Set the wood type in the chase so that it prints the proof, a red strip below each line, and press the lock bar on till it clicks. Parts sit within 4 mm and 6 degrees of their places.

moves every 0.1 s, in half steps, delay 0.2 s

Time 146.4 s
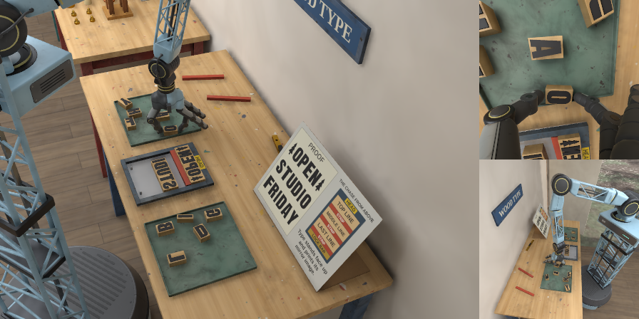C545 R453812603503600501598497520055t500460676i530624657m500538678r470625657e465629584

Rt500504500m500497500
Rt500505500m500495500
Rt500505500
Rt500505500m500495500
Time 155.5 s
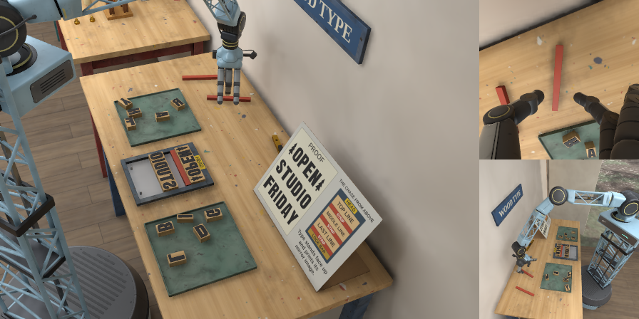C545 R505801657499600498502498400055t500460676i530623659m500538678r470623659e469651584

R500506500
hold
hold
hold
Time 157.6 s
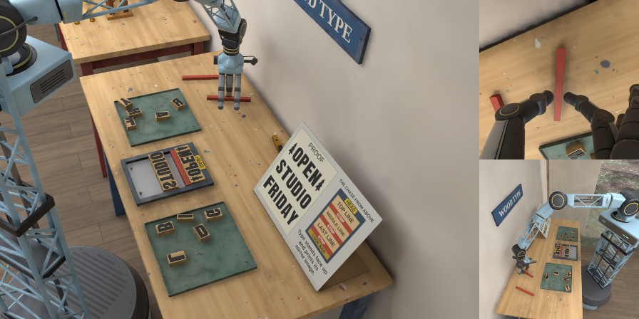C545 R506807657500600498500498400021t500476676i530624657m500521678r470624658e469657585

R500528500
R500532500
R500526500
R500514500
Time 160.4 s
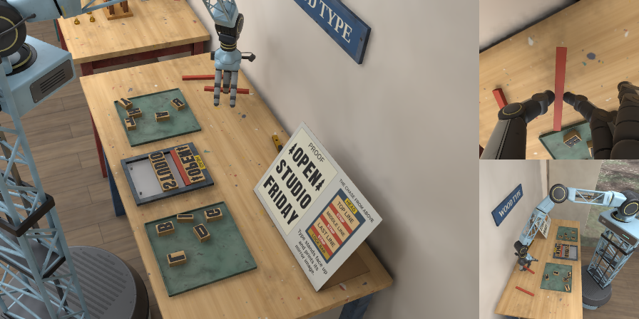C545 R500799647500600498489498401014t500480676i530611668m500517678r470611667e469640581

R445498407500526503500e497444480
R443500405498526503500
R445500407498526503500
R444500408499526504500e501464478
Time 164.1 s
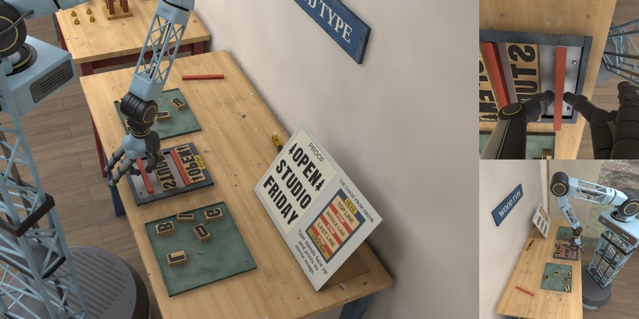C545 R437806542496600507409499459014t500480676i530611668m500517678r470611667e470633577

R501508496
R503506492
R504506495
R500508500498500499500
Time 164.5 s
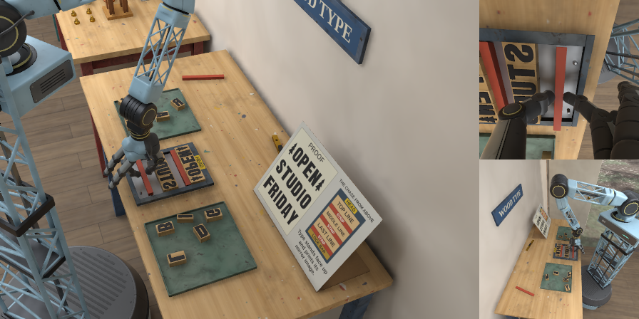C545 R437808541496600507409499459014t500480676i530611668m500517678r470611667e471636577

R499508502495500496500
R499510502494500495500
R499510502492502497500
R499508502492502497500e474512545
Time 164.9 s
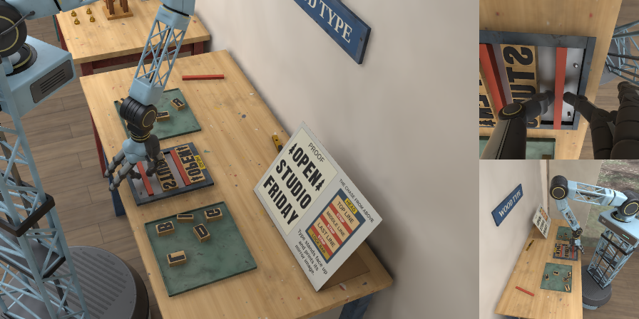C545 R437810541498600505409500459014t500480676i530611668m500517678r470611667e469638582

R499504502494500498500e471512546
R499502502e477512535
R500502500498500499500e489506519
Re496504505
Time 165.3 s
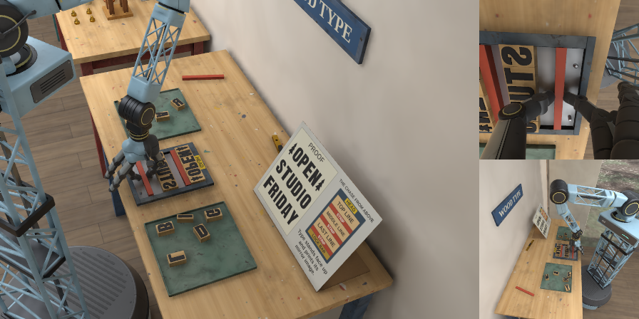C545 R437811542499600501409499460014t500480676i530611668m500517678r470611667e464641590

hold
hold
R499500502i500500499m500497499e493504510
Rt500501500i500500499m500499500e487508518
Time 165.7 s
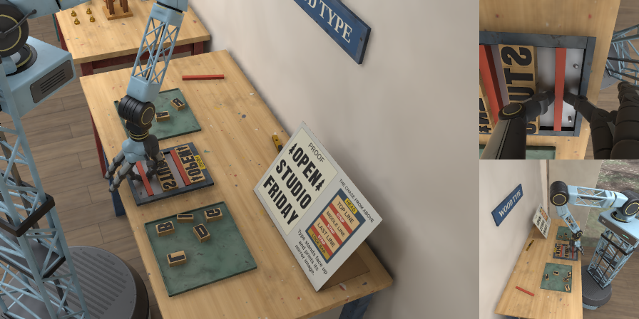C545 R437812541500600500408500460014t500480676i530611668m500517678r470611667e463641590

Rt500499500i500501500m500501500e487508518
R500496500i500501500e488502516
R500480500t500499500m500501500e490480510
R500464500500498500500t500498500m500501500e492462501
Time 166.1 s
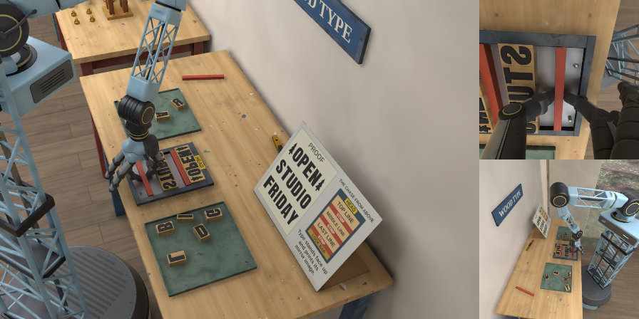C545 R437812542500600500409500460015t500479676i530612667m500518678r470611667e461642594

R500460500500490500500t500496500i500505496m500504500r500504497e488460503
R498468499500478500500i500515489r500508494e481472516
R496482499500456500500r500510492e465500541
R492494497499434502500i500510492r500509493
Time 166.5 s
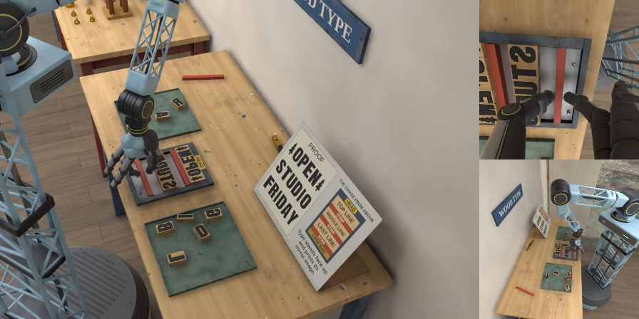C545 R437805542500600500411500455020t500477676i530608670m500520678r470613666e458635596

R491500496499424502500i500505496r500506495
R491500496500422500500i500505496
R491500496500420500500r500502498
R491500496498420499500i500505496
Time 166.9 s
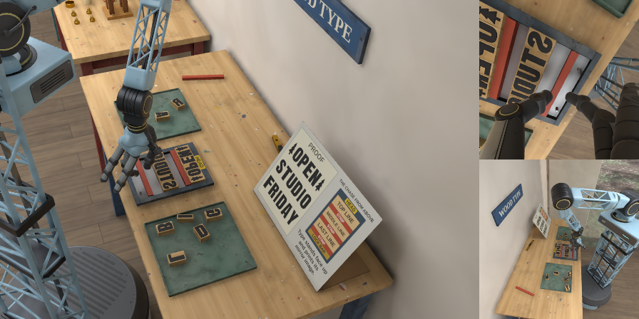C545 R436803541499600500443499418023t500475676i530618663m500522678r470623658e446642610

R491500496500420497500i500504496
R492500497501422498500
R492502497500428500500
R492502497498438499500
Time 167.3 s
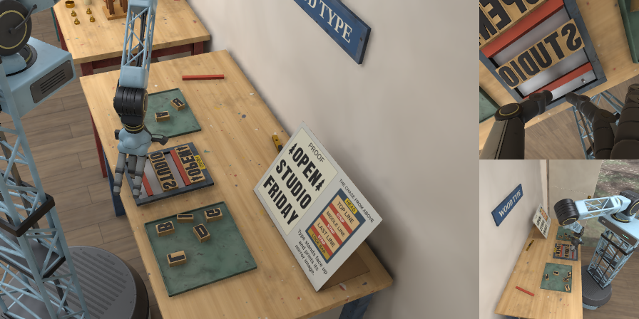C545 R434803540500600499500499400024t500475676i530623658m500522678r470625657e428655625

R494500498498456499500
R497500498501474498500
R500504497501488498500
R501508498
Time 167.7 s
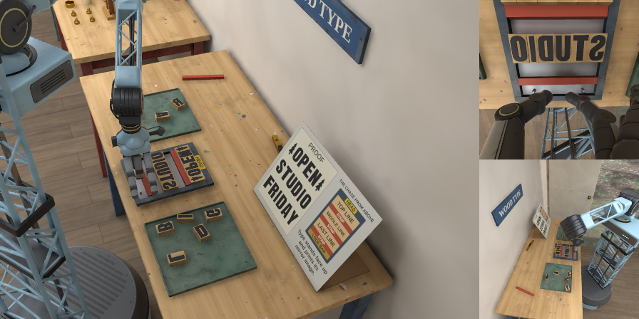C545 R432803540501600498541498409024t500475676i530625657m500522678r470625657e416664631

hold
R500504500
hold
hold
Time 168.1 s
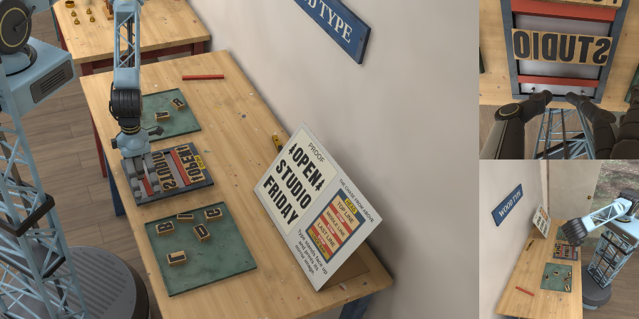C545 R432804540501600499543498410024t500475676i530625657m500522678r470625657e415666631

hold
R496514499t500497500m500504500
R496528499502500501500t500493500m500507500
R497532500t500490500m500510500
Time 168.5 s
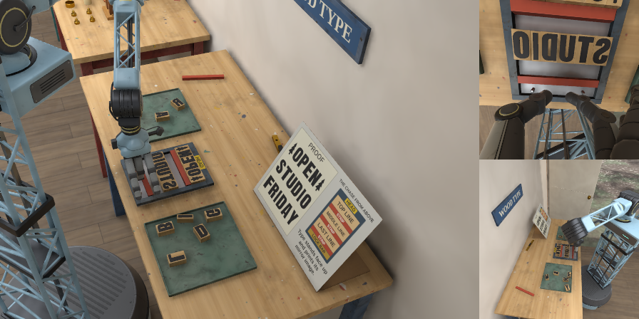C545 R432806540501600499543498410025t500475676i530625657m500523678r470625657e415667631

R502528501t500488500m500511500
R509516504t500489500m500510500
R517504508m500507500
R526500512
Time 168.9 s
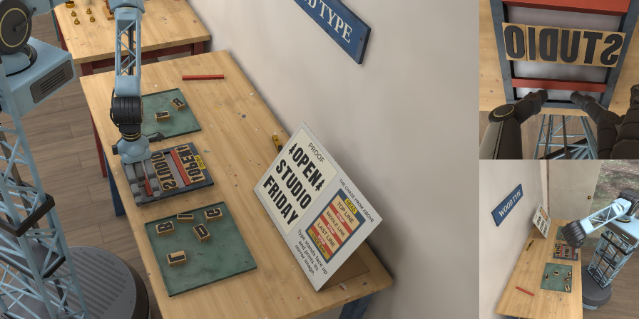C545 R432811540500600499543499410048t500463676i530625657m500535678r470625657e416672630

R530500513
R530500513
R530500513
R529500514
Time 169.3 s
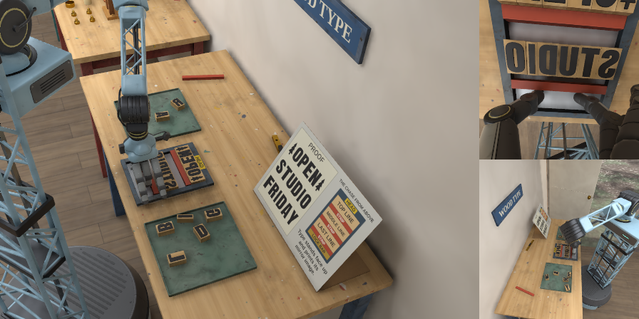C545 R439811543500600499543499410056t500459676i530625657m500538678r470625657e419669629

R528500513
R526500512
R521498508
R515498506
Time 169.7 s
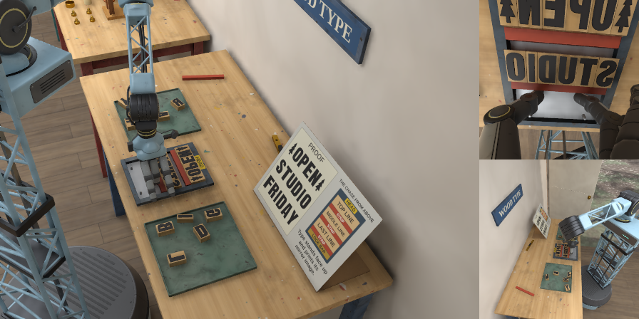C545 R444811545500600499543499410056t500459676i530625657m500538678r470625657e421665628

R509500504
hold
R502500501
R502500501
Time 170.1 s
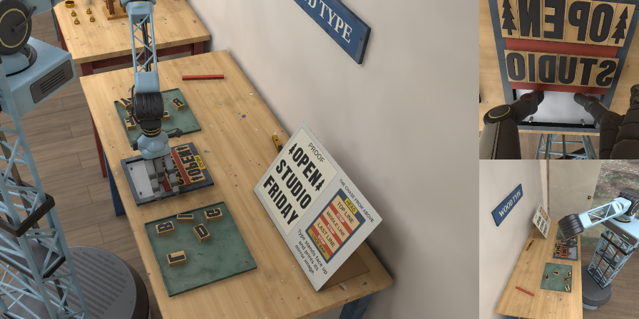C545 R447811546500600499543499410056t500459676i530625657m500538678r470625657e422664628

hold
Rt500500499
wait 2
R498498499t500503500m500497500
R494492498t500507501m500493500
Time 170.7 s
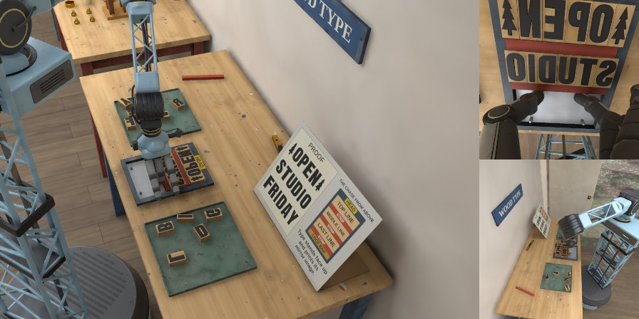C545 R447811546501600499543499410056t500459675i530625657m500538678r470625657e422664628

R494476498t500510501m500490500
R497460500t500511500m500488500
R503452520500502500500t500504500m500497500e489442504
R509456544500504500500t500513496i500496503m500481494r500497503e478428509
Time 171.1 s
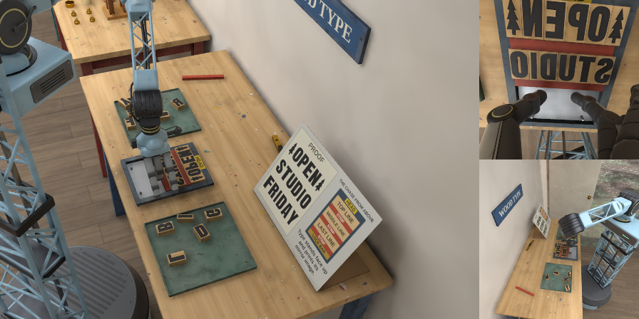C545 R446806546501600499543499410038t500468676i530625657m500529678r470625657e421660628

R517472575499504502500t500501500i500500501m500499500r500500501e470424510
R521490595499506502500t500504500m500497501e470430507
R525498608499506502500t500506499i500500501m500493499r500499501e472436504
R525498611500506500500t500519493i500494505m500472488r500496504e477440501
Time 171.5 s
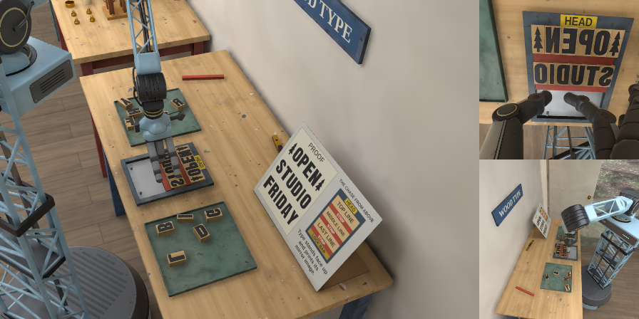C545 R449800561501600499539499408025t500474675i530624657m500522677r470625657e416645630

R525498611500506500500t500500501i500501500m500502501r500501499
R523500609500506500500t500496502
R526498609500506500500r500503497e492460494
R525498611500506500500m500507502e491470496
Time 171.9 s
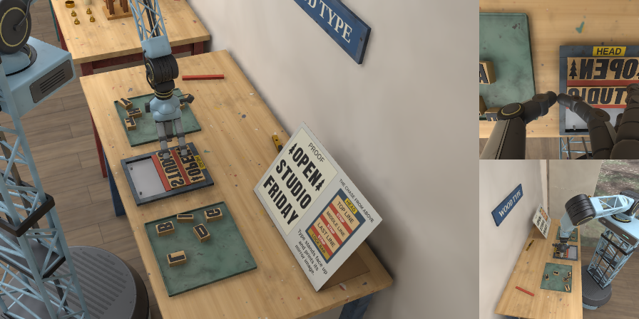C545 R455800587500600499534499406017t500478675i530623658m500518677r470623658e413633629

R523500609500504500500t500498501e487482500
R523498609501506498500e481492506
R523498609501506498500e469508515
R523498609500506500500e456520522
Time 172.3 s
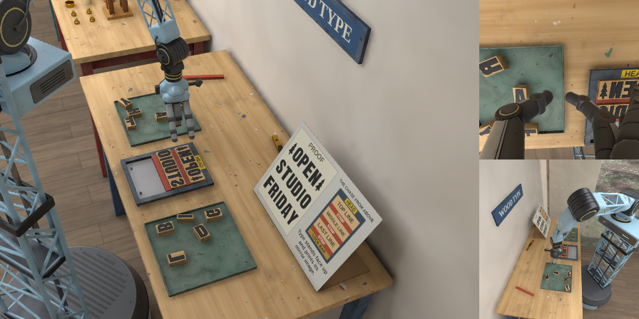C545 R459800608500600498531498405023t500476676i530624657m500522678r470624657e409628630

R523500609500506500500e451534526
R525500611501506498500e455538524
R525500608503506500500e462544521
R525498608503506500500e467544518
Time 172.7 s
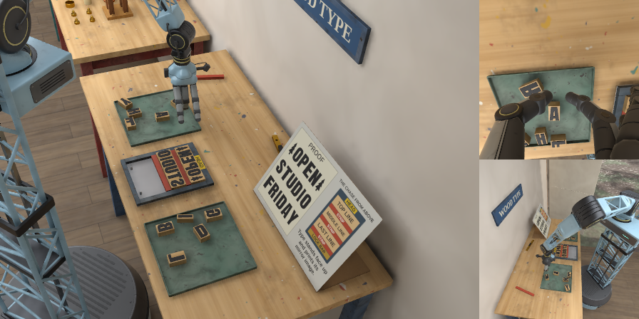C545 R464799632500600498527498404023t500476676i530624657m500522678r470624657e399635635

R525500608500506500500
R526500609501506498500
R525500611501506498500
R525498611503506500500
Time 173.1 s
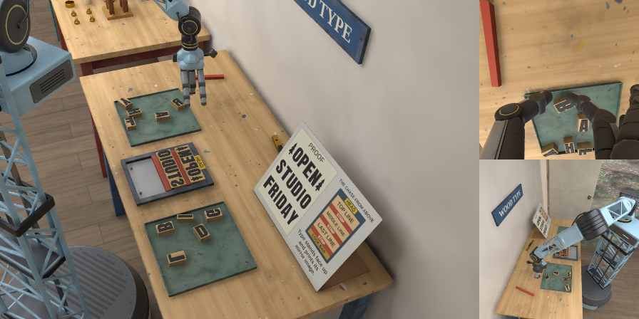C545 R469799656500600498522498403023t500476676i530624657m500522678r470624657e393646638

R525498608503506500500e503556502
R524500605503506500500e512564501
R521500595501504498500
R519502579501504498500
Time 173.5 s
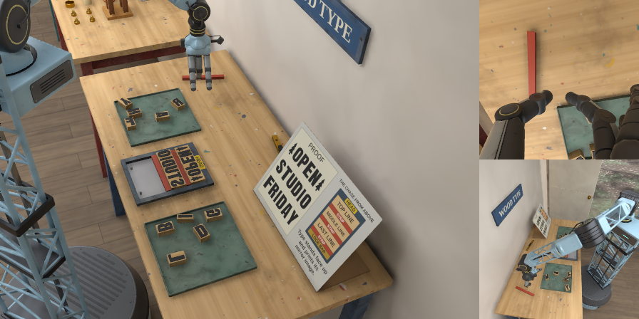C545 R474799679500600497518497402023t500476676i530624657m500522678r470624657e394659639

R513512550
R507518525504502501500
R504518508
R502512501
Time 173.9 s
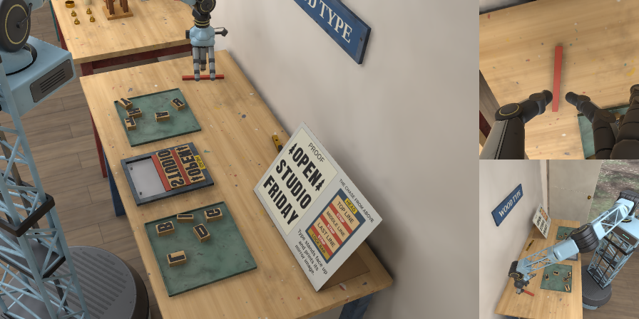C545 R477801691500600497515497401023t500476676i530624657m500522678r470624657e398668637

R500506500
R500502500
hold
hold
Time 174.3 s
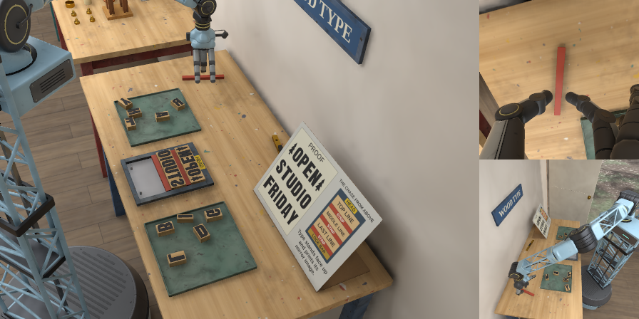C545 R477802691500600498515498401023t500476676i530624657m500522678r470624657e399669637

R501516498
R503532500
R503544500500502500500
R502542501
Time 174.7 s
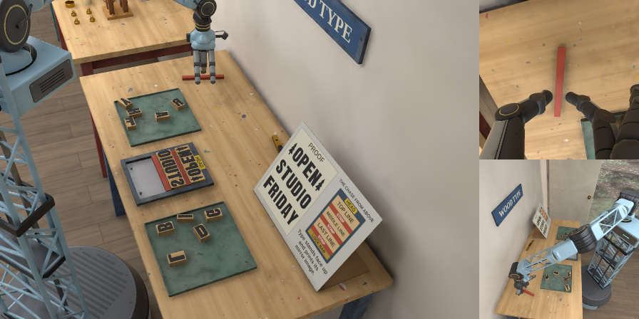C545 R478807691500600498515498401023t500476676i530624657m500522678r470624657e400672636

R500538497
R500528500
R500516500
hold
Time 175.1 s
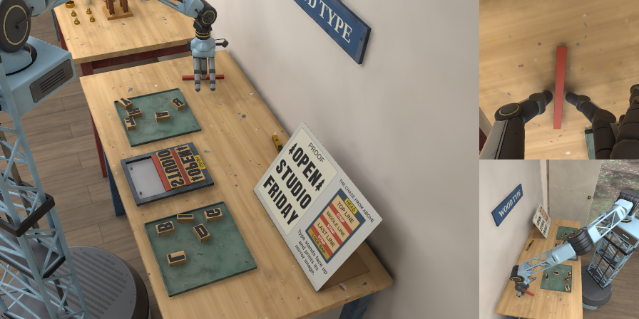C545 R478813692500600499514499401022t500477675i530624657m500522678r470624657e403678635

hold
R500504497t500502501m500496500
R501500498t500503501m500495500
R500500500m500495500
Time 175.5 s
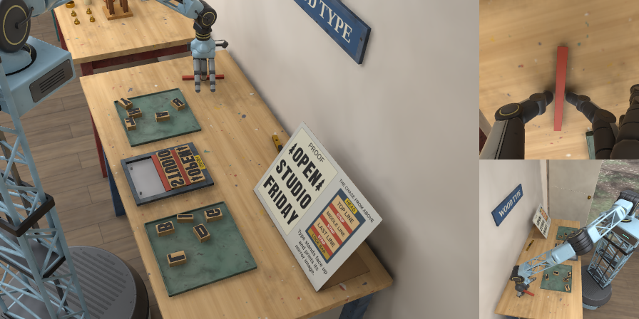C545 R478813692500600499514499401022t500477675i530624657m500522678r470624657e403678635

Rt500505500m500496500
Rt500503499i500499501m500496499r500499501
Rt500503499i500494505m500495498r500494505
Rt500504499i500493506m500494498r500493506
